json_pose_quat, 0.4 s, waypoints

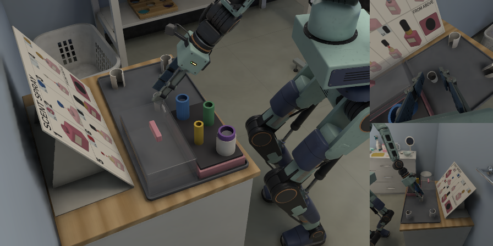R 535 80 73, 61 -5 -79, -9 -100 0, 47. Camera 560 975 803, -7 -72 -69, -99 13 -3
{"arm": {"position": [0.535, 0.080, 0.073], "rotation": [0.013, 0.944, -0.041, 0.326], "gripper": 0.047}}

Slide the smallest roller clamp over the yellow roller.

{"arm": {"position": [0.536, 0.081, 0.047], "rotation": [0.013, 0.945, -0.042, 0.324], "gripper": 0.042}}
